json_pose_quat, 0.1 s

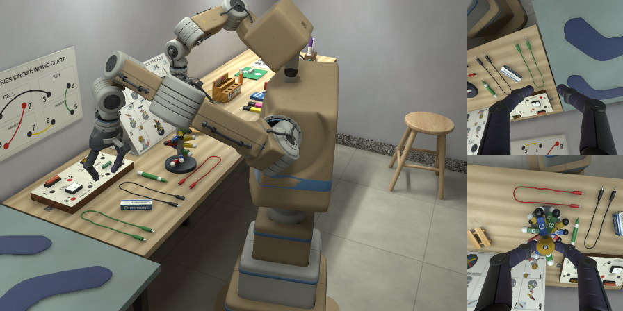R 408 -177 201, 0 0 -100, 21 98 0, 22, tips 0 -19 145, 0 20 146. L 467 298 241, 18 -10 -98, 49 87 0, 38, tips 0 28 146, 0 -27 147. Base. Camera -47 1312 910, 15 -86 -49, -98 -19 3
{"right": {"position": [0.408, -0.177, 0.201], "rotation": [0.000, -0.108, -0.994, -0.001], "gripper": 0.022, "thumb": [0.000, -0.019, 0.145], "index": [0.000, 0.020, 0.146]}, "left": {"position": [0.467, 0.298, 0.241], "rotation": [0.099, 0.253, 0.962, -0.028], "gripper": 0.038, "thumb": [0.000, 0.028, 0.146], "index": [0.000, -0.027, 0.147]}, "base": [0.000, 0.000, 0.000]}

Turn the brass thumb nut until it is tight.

{"right": {"position": [0.408, -0.177, 0.203], "rotation": [0.000, -0.110, -0.994, -0.001], "gripper": 0.009, "thumb": [0.000, -0.015, 0.144], "index": [0.000, 0.012, 0.144]}, "left": {"thumb": [0.000, 0.027, 0.146], "index": [0.000, -0.028, 0.147]}}
